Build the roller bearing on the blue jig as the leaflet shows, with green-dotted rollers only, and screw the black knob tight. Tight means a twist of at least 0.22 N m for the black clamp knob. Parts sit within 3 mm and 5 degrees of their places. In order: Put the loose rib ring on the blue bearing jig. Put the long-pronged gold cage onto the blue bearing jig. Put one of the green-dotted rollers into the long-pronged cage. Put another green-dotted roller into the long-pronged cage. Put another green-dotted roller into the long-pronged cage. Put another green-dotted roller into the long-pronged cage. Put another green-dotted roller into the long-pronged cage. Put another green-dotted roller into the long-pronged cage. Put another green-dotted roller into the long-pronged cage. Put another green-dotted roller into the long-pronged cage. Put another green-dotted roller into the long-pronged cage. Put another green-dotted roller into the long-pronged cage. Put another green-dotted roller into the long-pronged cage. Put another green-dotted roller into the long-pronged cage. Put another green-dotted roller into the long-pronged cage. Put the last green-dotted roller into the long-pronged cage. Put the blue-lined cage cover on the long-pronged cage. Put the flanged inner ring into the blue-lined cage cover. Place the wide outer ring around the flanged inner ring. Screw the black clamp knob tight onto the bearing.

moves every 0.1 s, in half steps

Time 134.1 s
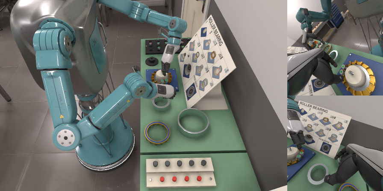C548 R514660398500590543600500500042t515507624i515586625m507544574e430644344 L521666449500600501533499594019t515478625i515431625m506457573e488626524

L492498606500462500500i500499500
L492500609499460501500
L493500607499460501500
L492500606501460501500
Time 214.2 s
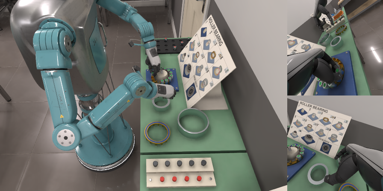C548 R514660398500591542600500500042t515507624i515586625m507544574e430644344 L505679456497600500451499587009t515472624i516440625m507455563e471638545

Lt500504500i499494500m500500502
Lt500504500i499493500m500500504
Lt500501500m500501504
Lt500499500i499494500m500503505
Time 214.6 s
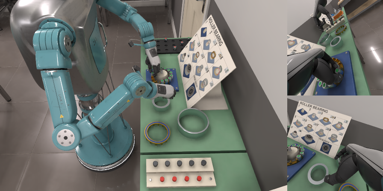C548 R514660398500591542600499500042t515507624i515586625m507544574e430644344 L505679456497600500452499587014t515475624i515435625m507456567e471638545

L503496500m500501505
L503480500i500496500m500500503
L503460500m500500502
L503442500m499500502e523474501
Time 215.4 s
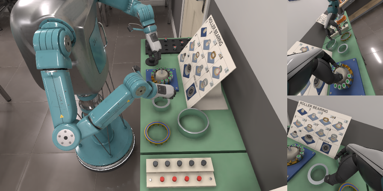C548 R514660398500591543600500500042t515507624i515586625m507544574e430644344 L506655457498600499451499587016t515475624i515430625m506457574e478629546

L540420542501496501500
L557448562500490500500
L568476574500484500500
L574492578500480500500
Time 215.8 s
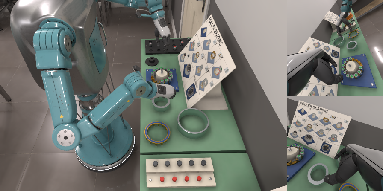C548 R514660398500591543600499500042t515507624i515586625m507544574e430644344 L519646470497600499444499583019t515477624i515429625m506456574e479622552

L576498580501480499500
L576502580501480499500
L576500580500480497500
L574500578500480497500
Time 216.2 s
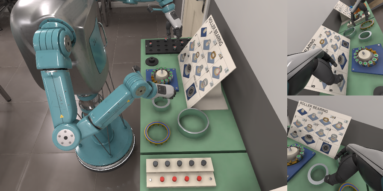C548 R514660398500591543600500500042t515507624i515586625m507544574e430644344 L535645487498600499433499574019t515477624i515429625m506456574e477619558

L574500578501480499500
L574502578501480499500
L574500581501480499500
L574500581500480497500
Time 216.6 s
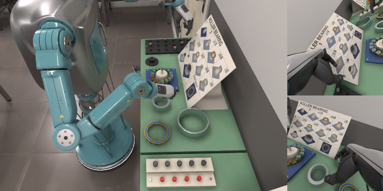C548 R514660398500591542600500500042t515507624i515586625m507544574e430644344 L550646503498600499423499564019t515477624i515429625m506456574e477616560

L574502578500482497500
L570518574501484499500
L565536568501486499500
L548566548
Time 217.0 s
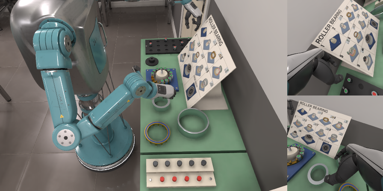C548 R514660398500591542600500500042t515507624i515586625m507544574e430644344 L564651518499600499417500555019t515477624i515429625m506456574e479614558

L529590530501496499500
L513602512
L503598503e492532485
L499580499e494524490
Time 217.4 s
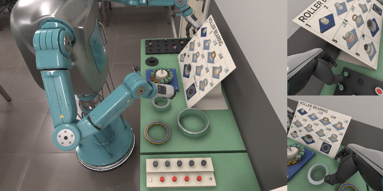C548 R514660398500591542600500500042t515507624i515586625m507544574e430644344 L567671521499600500416499555019t515477624i515429625m506456574e479620553

L499556499
L500528500
L500510500
L500502500
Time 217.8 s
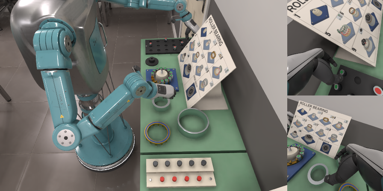C548 R514660398500591542600500500042t515507624i515586625m507544574e431644344 L567676521499600500416500555019t515477624i515429625m506456574e479623552

hold
hold
L501514499
L501528499500500497500
L500534497
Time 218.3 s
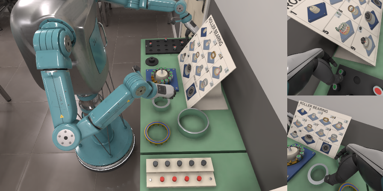C548 R514660398500591542600500500042t515507624i515586625m507544574e431644344 L567679521500600500416500555019t515477624i515429625m506456574e479624551

L499528499
L500518500
hold
hold
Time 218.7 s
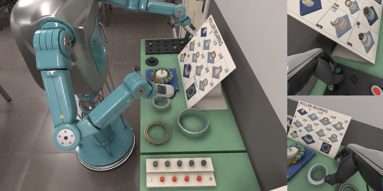C548 R514660398500591542600500500042t515507624i515586625m507544574e431644344 L567683521501600500416501555019t515477624i515429625m506456574e479625550

Lt500497500i500503500
Lt500495500i500505500
hold
Lt500496500i500505500
Lt500497500i500505500
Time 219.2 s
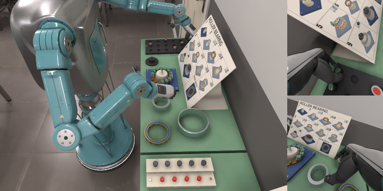C548 R514660398500591542600500500042t515507624i515586625m507544574e431644344 L567683521501600500416501555011t515472624i516434626m506456574e479625550

Lt500497500i500505500
Lt500497500i500505500
Lt500496500i500505500
Lt500501500i500502500
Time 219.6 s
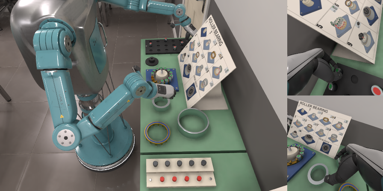C548 R514660398500591542600500500042t515507624i515586625m507544574e431644344 L567683521501600500416501555006t515469624i515439626m506456574e479625550

Lt501491497i502510496m500500498
Lt502481493i504519492m500500497
Lt502474490i504524489m500500497
L500496500i503523490m500500497
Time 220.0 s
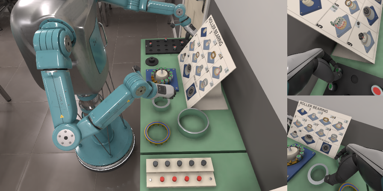C548 R514660398500591542600500500042t515507624i515586625m507544574e431644344 L567683521501600500416500555004t515468624i518441625m506456572e479625550

L500478500t503476491m500500497
L500454500i501524489m500500497
L500424500t506477491m500500497
L500402497
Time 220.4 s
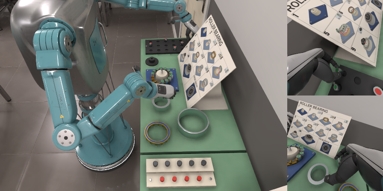C548 R514660398500591542600500500042t515507624i515586625m507544574e431644344 L567674521501600500416501555003t513467623i518441625m506456568e479623553

L496392493m500500497
L485394484
L466414461t506476491m500500497
L446438439
